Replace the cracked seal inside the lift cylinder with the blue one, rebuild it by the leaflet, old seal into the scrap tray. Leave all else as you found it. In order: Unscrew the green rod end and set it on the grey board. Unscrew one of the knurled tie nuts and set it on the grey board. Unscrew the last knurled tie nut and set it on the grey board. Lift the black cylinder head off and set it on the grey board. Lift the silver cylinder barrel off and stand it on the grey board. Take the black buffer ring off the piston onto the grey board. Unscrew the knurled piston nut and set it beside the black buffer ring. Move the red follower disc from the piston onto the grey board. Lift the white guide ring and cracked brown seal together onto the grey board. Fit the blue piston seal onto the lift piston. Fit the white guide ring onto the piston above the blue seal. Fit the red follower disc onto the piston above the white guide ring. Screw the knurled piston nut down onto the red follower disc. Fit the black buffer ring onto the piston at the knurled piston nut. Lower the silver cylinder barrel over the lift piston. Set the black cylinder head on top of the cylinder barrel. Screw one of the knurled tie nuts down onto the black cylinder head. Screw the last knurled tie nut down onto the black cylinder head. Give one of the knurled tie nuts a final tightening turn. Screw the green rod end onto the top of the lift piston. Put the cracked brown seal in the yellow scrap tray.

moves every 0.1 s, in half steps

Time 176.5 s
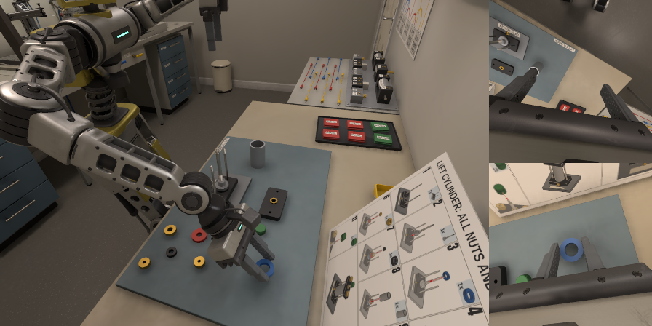C537 R510620322558579480467500406038e415543344 L479545457500600500506500600110e463507525

R482452541
R475450558
R468448571
R465448577
R467448579
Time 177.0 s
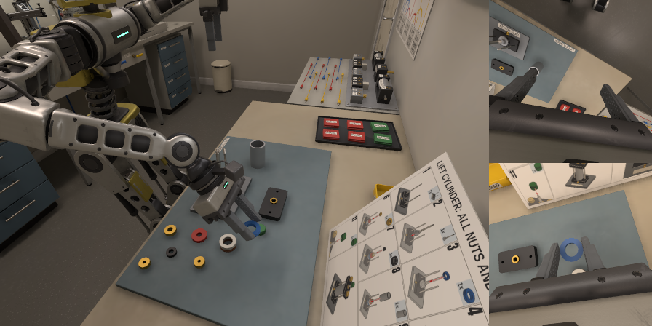C537 R504608336558579480467500406038e404538340 L479545457500600500506500600110e463507525

R467448579
R467448579
R465448579
R465448579
R465448579
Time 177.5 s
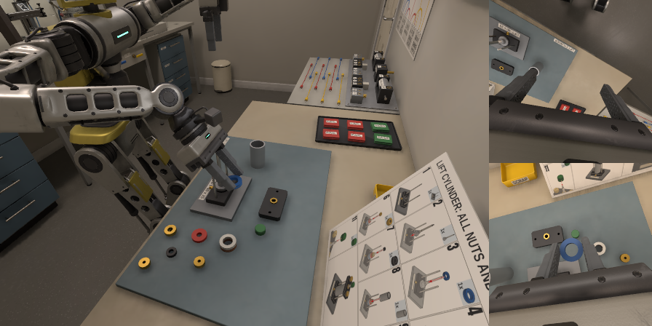C537 R495593357559579480467500406038e398537339 L479545457500600500506500600110e463507525

R465450579
R466450581500498502500e516484503
R467454579e526480505 Le500496502
R471480566
R478508551
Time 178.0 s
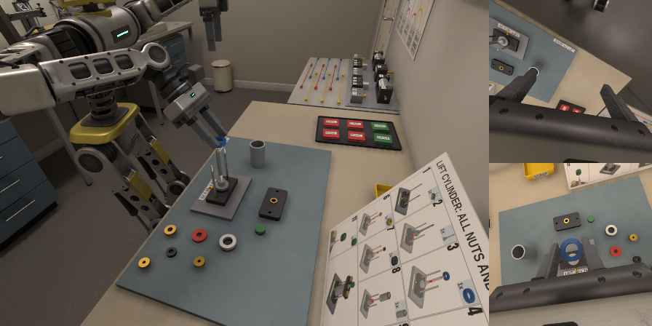C537 R485580380559579480468500405038e402534340 L479545457500600500506500600110e463507525

R489524528
R496528511
R500518502
hold
hold
hold
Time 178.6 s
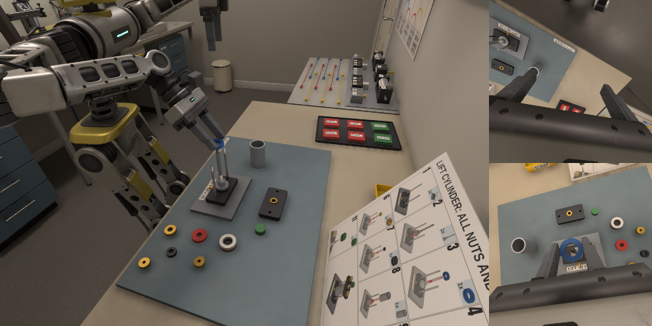C537 R484585383558579480468500405038e404534340 L479545457500600500506500600110e463507525

R500510500
R502522500
R502540500
R500556500
R500562500
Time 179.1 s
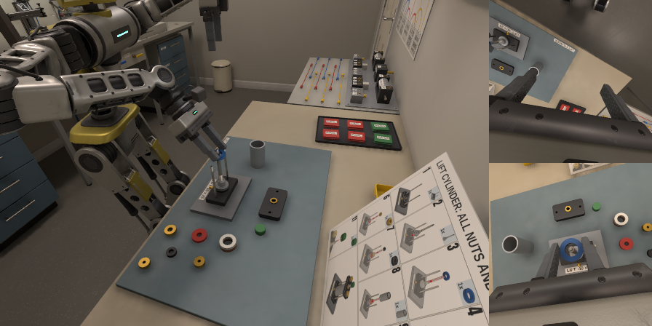C537 R484593383558579480468500405038e406536341 L479545457500600500506500600110e463507525

R500562500
R498560500
R498556500
R500542500e512506502
R500526500e513498505
